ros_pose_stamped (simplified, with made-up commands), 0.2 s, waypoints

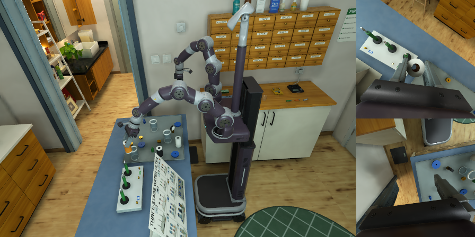R 300 -369 301, 0 0 -100, 0 100 0, 94. L 657 222 247, 47 22 -85, 42 -91 0, 41. Base. Camera 308 1186 1111, 2 -81 -59, -100 2 -6
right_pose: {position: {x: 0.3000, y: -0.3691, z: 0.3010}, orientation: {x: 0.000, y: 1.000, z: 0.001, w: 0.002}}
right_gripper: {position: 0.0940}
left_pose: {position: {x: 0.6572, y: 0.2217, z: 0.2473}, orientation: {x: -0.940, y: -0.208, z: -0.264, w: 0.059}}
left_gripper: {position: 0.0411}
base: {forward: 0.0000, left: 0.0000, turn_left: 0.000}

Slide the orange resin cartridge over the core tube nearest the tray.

right_pose: {position: {x: 0.3001, y: -0.3690, z: 0.3010}, orientation: {x: 0.000, y: 1.000, z: 0.001, w: 0.002}}
left_pose: {position: {x: 0.6741, y: 0.2609, z: 0.2505}, orientation: {x: -0.932, y: -0.236, z: -0.267, w: 0.069}}
left_gripper: {position: 0.0355}
base: {forward: 0.0001, left: 0.0000, turn_left: 0.000}
